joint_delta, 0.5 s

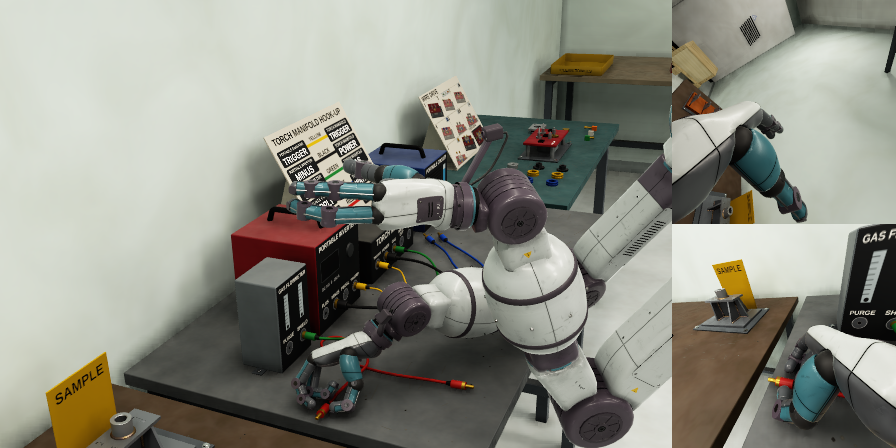R joints 46 10 -43 85 15 -53 72, 782 138 6, 12 62 -78, 97 -22 -3, 14, tips 24 34 133, 26 83 136, 9 54 92. L joints 45 -3 20 133 -2 -66 80, 693 376 548, 95 -31 10, -31 -95 -2, 119, tips 21 14 152, 30 -130 154, 6 -130 154. Torso joints 537. Base. Camera 466 1378 881, 20 -91 -36, -98 -20 -4

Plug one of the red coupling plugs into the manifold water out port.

R497497499486500515495501t500500500m500501501 L500500500498501501500500t500500500i500500500m500500500 B500500500
